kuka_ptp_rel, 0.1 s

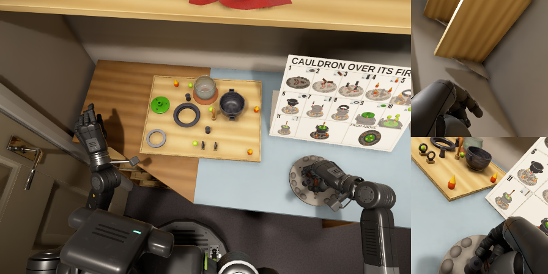R joints 112 114 -98 109 116 -67 -27, 322 -475 37, -6 24 -97, 92 38 4, 16, tips 15 25 124, 15 69 126, 7 43 74, -10 40 66, -21 39 59. L joints 17 14 -21 133 -59 -47 53, 520 213 154, 94 26 -24, -23 -9 -97, 22, tips 15 -21 124, 15 -72 125, 7 -43 74, -10 -40 66, -22 -39 60. Torso joints 187. Base. Camera 120 -179 927, 37 4 -93, 1 -100 -4

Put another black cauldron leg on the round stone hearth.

R: PTP_REL {A1 0.04, A2 -0.21, A3 0.91, A4 -0.35, A5 0.20, A6 -0.86, A7 0.30}
R: GRIP(16.5)
L: GRIP(22.4)
